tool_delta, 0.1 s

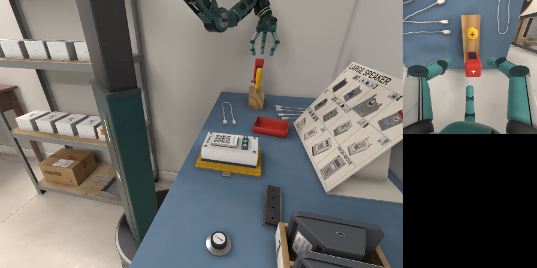R 307 128 1091, -1 100 0, -73 0 68, 75, tips 0 -46 153, 40 23 153, -40 23 153. Base. Camera 1239, 0 48 88, 100 0 0

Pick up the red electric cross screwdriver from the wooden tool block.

R500500504500499500501t500500500i500500500m500500500 B500500500
